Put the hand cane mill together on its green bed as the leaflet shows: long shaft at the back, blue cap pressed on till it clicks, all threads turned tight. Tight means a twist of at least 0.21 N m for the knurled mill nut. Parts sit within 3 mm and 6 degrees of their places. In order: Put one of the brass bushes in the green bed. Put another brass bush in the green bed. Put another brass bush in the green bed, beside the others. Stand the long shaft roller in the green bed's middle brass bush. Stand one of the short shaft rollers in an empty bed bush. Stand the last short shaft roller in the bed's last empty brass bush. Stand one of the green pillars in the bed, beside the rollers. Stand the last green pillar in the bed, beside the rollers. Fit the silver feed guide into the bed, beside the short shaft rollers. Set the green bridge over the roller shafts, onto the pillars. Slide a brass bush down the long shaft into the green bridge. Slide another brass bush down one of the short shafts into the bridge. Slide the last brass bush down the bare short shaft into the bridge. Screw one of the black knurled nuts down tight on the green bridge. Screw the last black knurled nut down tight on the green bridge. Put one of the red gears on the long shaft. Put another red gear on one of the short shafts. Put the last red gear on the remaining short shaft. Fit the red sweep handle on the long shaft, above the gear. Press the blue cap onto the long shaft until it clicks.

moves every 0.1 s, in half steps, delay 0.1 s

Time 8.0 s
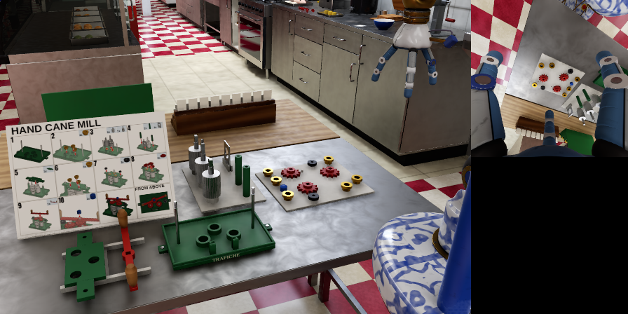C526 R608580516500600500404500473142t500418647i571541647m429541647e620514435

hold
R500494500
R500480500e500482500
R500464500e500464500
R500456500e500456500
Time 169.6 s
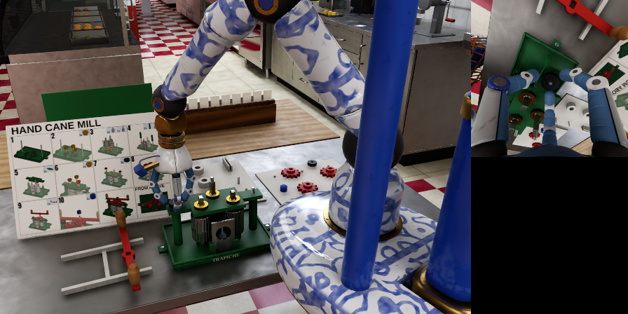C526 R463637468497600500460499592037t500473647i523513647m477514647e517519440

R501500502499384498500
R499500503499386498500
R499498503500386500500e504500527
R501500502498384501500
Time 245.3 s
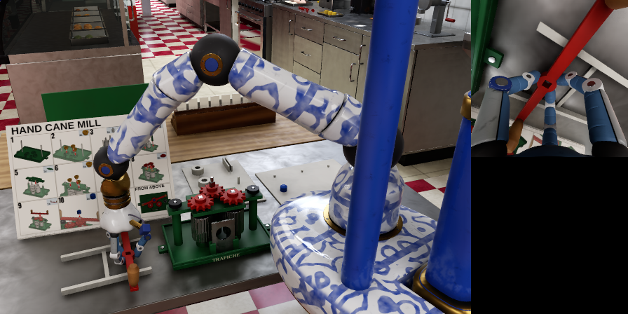C526 R433668455500600500406500465022t500476646i514510644m486509643e492548450

Ri481479484m518483486
hold
hold
R503466501i482479484m517482487
R505432504500504500500
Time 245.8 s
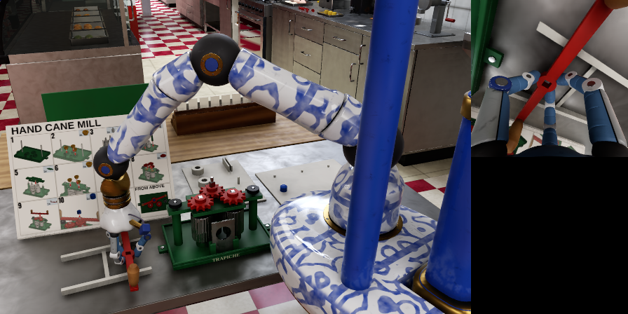C526 R433667455500600500406500465022t500476646i514510644m486509643e492548450

R515402514499524498500
R529388524501546497500
R549390539501560494500i483479484m515482487
R567404551499568496500
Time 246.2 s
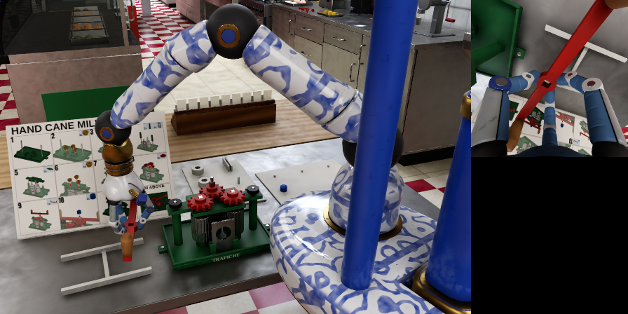C526 R438645459501600500401501487022t500476646i514509644m486509643e500536449

R585426561499570496500
R601442562498570494500t500529484i484478485m515482488
R607452558498570494500e564450498
R611458553498568494500
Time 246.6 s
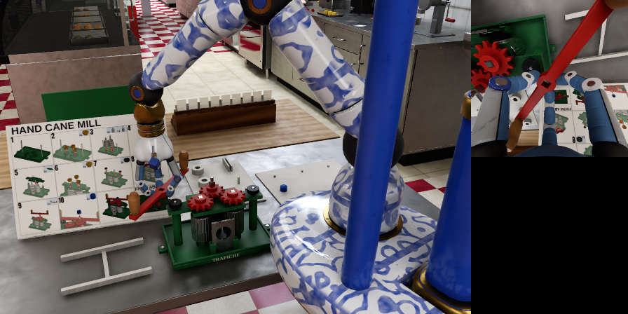C526 R457630472503600498408504539022t500475646i514509644m486508644e515521450

R611462543497566495500
R603470534497560495500i485478486m514482489
R578486522498544494500
R550502512499528496500
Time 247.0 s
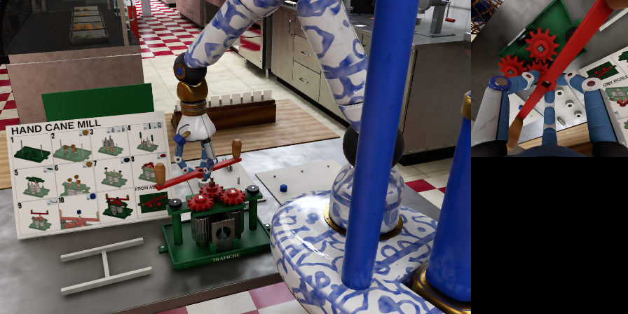C526 R478624481504600495432506573023t500475646i514509644m486508644e530512449

R523504506i486477486m513482489
R507500503499504498500
hold
hold
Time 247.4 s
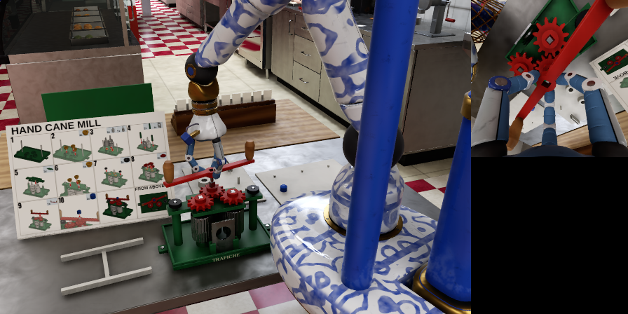C526 R484625482505600494443508581023t500475646i515509644m486508644e533510449

Rt500530483i487477486m512482489
hold
R502498499
R502500499i487477487m511481489
hold
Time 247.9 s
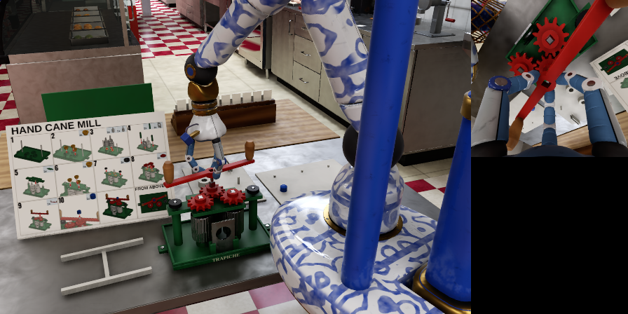C526 R484625482505600494443508581023t500475646i515509644m486508644e532510450

hold
hold
R501498502
R499502503501500497500i488478487m510480490
R497506502502500496500
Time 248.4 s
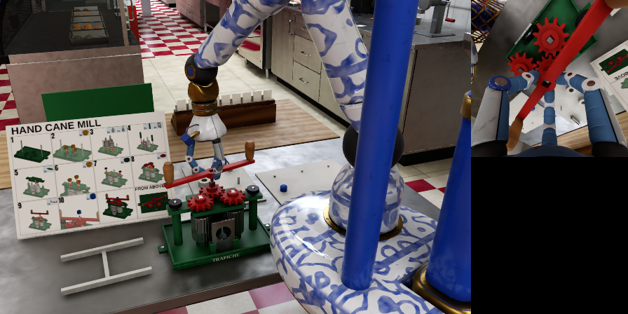C526 R484625482505600494443508581023t500475646i515509644m486508644e532511450

R498508501
R500508500
R502508499
R500508500
